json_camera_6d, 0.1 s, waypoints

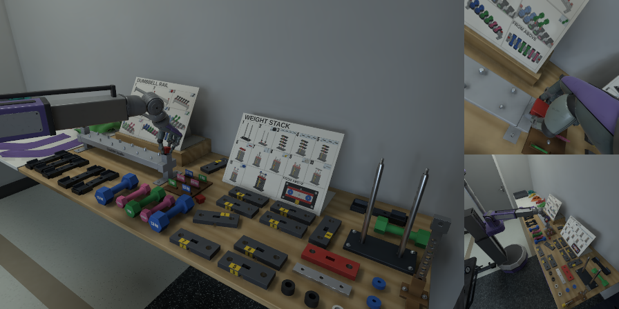R -267 -16 1238, -18 93 31, 58 -15 80, 20, tips 16 28 122, 24 65 123, 6 62 120, -8 29 64, -17 31 57. Base. Camera 630, 2 -91 -41
{"arm": {"position": [-0.267, -0.016, 1.238], "rotation": [-0.796, -0.321, 0.513, 0.578, -0.155, 0.801], "gripper": 0.020, "thumb": [0.016, 0.028, 0.122], "index": [0.024, 0.065, 0.123], "middle": [0.006, 0.062, 0.120], "ring": [-0.008, 0.029, 0.064], "little": [-0.017, 0.031, 0.057]}, "base": [0.000, 0.000, 0.000]}

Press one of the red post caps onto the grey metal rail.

{"arm": {"position": [-0.269, -0.009, 1.239], "rotation": [-0.793, -0.327, 0.514, 0.579, -0.140, 0.803], "gripper": 0.006, "thumb": [0.016, 0.035, 0.120], "index": [0.024, 0.060, 0.122], "middle": [0.006, 0.063, 0.121], "ring": [-0.008, 0.029, 0.064], "little": [-0.016, 0.031, 0.060]}, "base": [0.000, 0.000, 0.000]}
